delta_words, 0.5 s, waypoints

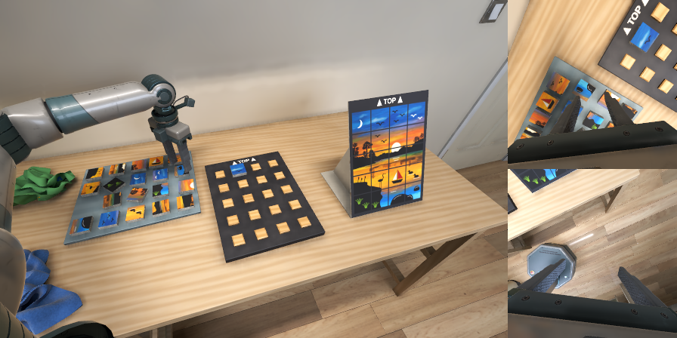R 538 336 100, 0 100 0, 96 0 -29, 128. L -248 538 580, 0 100 0, 83 0 -56, 58. Base. Head 17 44. Camera 610, 0 70 72, 100 0 0

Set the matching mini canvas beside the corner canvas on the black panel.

R right 0 tipaway 0 L left 137 down 15 near 15 cw 37 B500500500
